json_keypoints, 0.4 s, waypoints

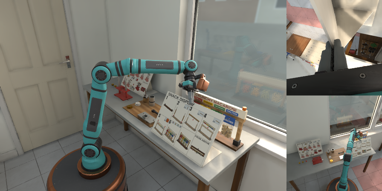R 675 -327 259, -24 -61 -75, 82 29 -50, 2. Base. Camera 98 -1203 779, 27 87 -42, 95 -31 -2
{"arm": {"points": [704.4, -252.9, 349.2, 666.0, -329.8, 264.7, 684.3, -323.4, 253.5]}, "base": [0.0, 0.0, 0.000]}

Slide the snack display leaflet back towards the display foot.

{"arm": {"points": [708.6, -251.1, 349.7, 672.0, -327.7, 264.4, 688.4, -322.0, 254.5]}, "base": [0.4, -0.2, -0.001]}
